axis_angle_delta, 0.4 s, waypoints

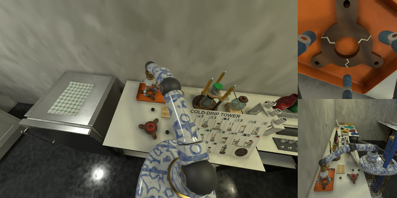R 652 242 39, 0 1 -100, -2 100 1, 108, tips 0 -62 147, 54 31 147, -53 30 147. Base. Head 8 53. Camera 14 162 775, 59 8 -80, 14 -99 0

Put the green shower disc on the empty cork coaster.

position: -0.5 -2.5 6.7; rotation: -0.35 0.47 -0.81 0.4; gripper: 8.1; thumb: 0.0 1.4 0.0; index: -1.2 -0.7 0.0; middle: 1.2 -0.7 0.0
base: 0.0 0.0 0.0
